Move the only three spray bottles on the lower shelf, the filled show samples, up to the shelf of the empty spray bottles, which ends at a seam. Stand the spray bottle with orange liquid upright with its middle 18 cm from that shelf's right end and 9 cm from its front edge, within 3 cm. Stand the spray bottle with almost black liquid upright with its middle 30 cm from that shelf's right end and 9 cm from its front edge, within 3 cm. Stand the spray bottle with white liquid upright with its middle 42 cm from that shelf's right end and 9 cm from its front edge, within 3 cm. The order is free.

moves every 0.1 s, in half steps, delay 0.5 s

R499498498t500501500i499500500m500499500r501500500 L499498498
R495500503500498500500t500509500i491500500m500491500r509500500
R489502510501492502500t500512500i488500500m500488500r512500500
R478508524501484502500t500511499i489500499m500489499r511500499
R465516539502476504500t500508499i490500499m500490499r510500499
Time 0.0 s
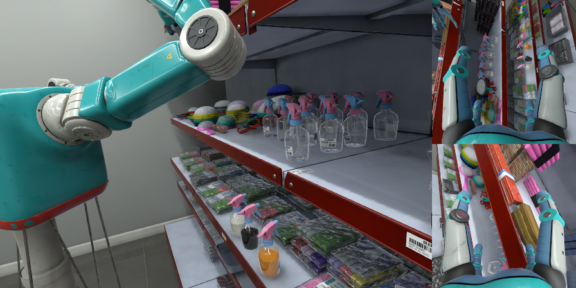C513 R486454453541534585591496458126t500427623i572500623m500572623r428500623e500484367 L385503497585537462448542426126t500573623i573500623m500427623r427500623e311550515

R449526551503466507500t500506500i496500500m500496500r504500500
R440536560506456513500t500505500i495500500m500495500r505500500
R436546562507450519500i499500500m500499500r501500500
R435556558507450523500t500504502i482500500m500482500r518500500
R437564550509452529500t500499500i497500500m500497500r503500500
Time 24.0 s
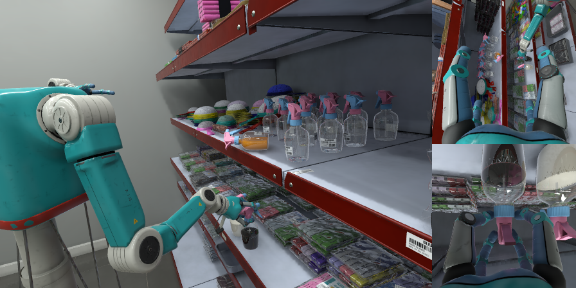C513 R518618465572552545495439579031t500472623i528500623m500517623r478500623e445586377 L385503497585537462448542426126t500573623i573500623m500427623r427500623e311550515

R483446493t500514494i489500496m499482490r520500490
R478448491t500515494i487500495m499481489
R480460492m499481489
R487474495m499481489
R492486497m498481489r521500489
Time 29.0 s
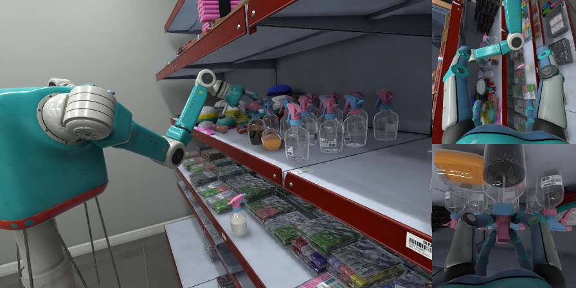C513 R535524489584553509530440574026t500476621i523500621m500515622r479500622e454549452 L385503497585537462448542426126t500573623i573500623m500427623r427500623e311550515

R496492500
R491490504
R480486514
R471482523
R466482536
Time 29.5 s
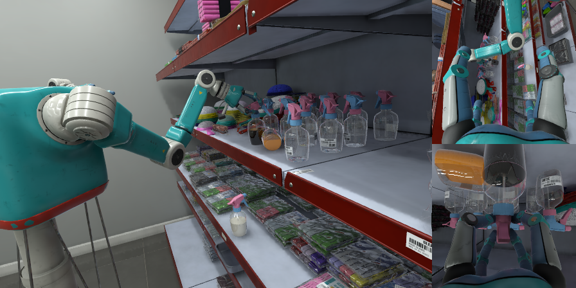C513 R535524489584553509529440575026t500476621i523500621m500515622r479500622e453549451 L385503497585537462448542426126t500573623i573500623m500427623r427500623e311550515

R465486552
R468492562
R468492564
R472496558
R480502541
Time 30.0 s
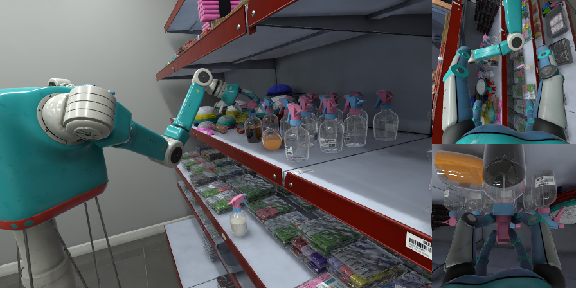C513 R530521493584553509529440575026t500476621i523500621m500515622r479500622e451546454 L385503497585537462448542426126t500573623i573500623m500427623r427500623e311550515

R486506527
R491510513
R494512505
R497512499
R499508498t500507497i488500494m500484491r517500491
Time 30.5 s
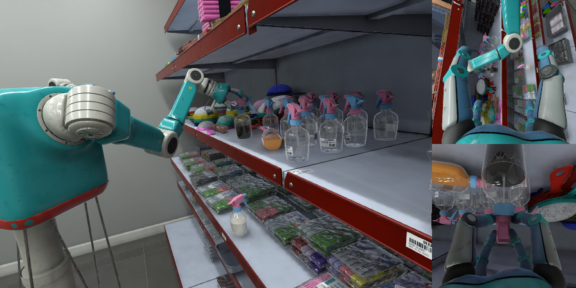C513 R522521510585552509529440575026t500476621i523500621m500515622r479500622e447540459 L385503497585537462448542426126t500573623i573500623m500427623r427500623e311550515

Rt500496500i501500499m500502498r501500498
Rt500482502i518500502m500524502r482500501
Rt500477502i524500502m500531502r475500501
Rt500476502i525500502m500529501r475500501
Rt500490500i517500500m500515499r486500500
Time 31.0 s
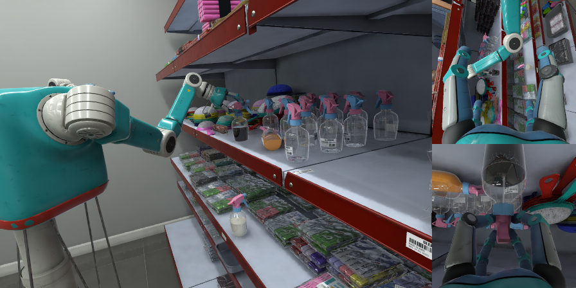C513 R521525512585553509529440575026t500476621i523500621m500515622r479500622e446541458 L385503497585537462448542426126t500573623i573500623m500427623r427500623e311550515

Rt500498500i505500499r495500499
Rm500501500r499500500
Ri498500500
hold
hold
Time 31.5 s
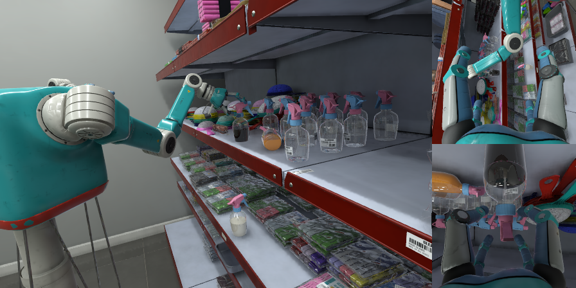C513 R521525513585553509529440575078t500453623i546500624m500544624r455500624e446541458 L385503497585537462448542426126t500573623i573500623m500427623r427500623e311550515

R489498496
R475496494t500499500i502500500m500502500r499500500
R453496494
R434498492t500497500i503500500m500503500r497500500
R421498489
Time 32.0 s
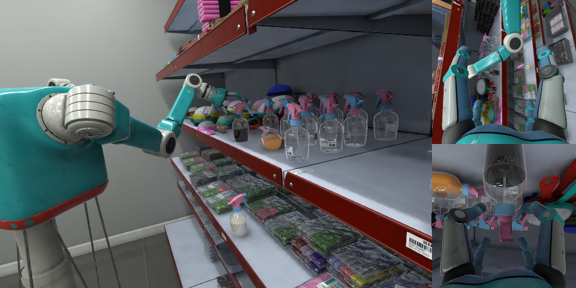C513 R521525513585553509529440575081t500453623i547500623m500547623r453500623e446541458 L385503497585537462448542426126t500573623i573500623m500427623r427500623e311550515

R418498486501502502500t500496500i504500500m500504500r496500500e467524491
R431498480i503500500m500503500e489524487
R454502469502502504500t500497500i504500500m500504500r496500500e501526484
R484502452503506510500t500496500i504500500m500504500r496500500e506518488
R510504438501508517500
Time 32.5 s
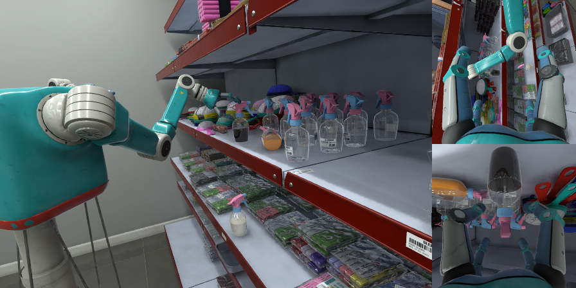C513 R507525511585552509529440575085t500451623i549500623m500549623r451500623e438545458 L385503497585537462448542426126t500573623i573500623m500427623r427500623e311550515

R534506424503510521500t500494500i506500500m500506500r494500500e506506495
R551508416504512522500t500497500i503500500m500503500r497500500e505500497
R561512424503512521500t500494500i506500500m500506500r493500500e509490505
R568512439502512519500t500498500i503500500m500503500r497500500e516480510
R572514457502512519500t500495500i505500500m500505500r495500500e521470516
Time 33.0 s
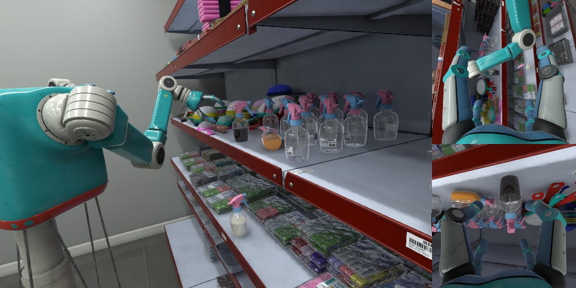C513 R498526501581558507536441572096t500445623i555500623m500555623r446500624e437551454 L385503497585537462448542426126t500573623i573500623m500427623r427500623e311550515

R576514473502510519500t500498500i503500500e532464516
R577514481501510517500t500496500i504500500m500504500r496500500e536458516
R578514487503510516500i503500500e544456512
R574514491502508514500t500497500i503500500m500503500r497500500
R567512492502506513500t500498500i502500500
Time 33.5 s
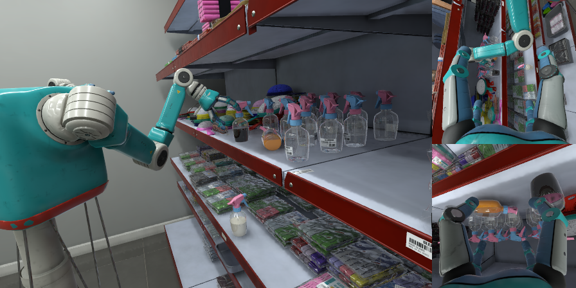C513 R513530484570572501553447566107t500439623i560500623m500560624r440500624e441547456 L385503497585537462448542426126t500573623i573500623m500427623r427500623e311550515

R550508494503506510500
R529502495503504505500
R512498497
R501498497500500500500
hold
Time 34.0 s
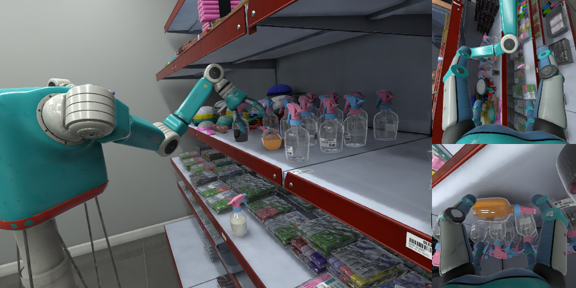C513 R533535480557582497566456560118t500434623i566500623m500566624r434500624e454536458 L385503497585537462448542426126t500573623i573500623m500427623r427500623e311550515

hold
R503504496500500504500
R507512497503498510500
R512520497502498514500
R513528496504498518500
